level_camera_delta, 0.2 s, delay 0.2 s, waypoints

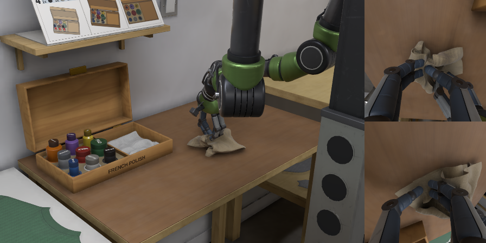R 107 687 1506, 3 93 -37, 66 -29 -69, 10, tips 0 -13 144, 12 14 147, -12 14 147. L 106 643 1417, 12 99 6, -64 3 77, 0, tips 0 8 142, 12 -9 145, -12 -9 144. Base. Camera 1527, 0 39 92, 100 -1 0

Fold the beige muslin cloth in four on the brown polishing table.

R490502526497499501508t500492503i500500500m500500500 L484506520500500500500t500479488i500519491m500517492 B500499500
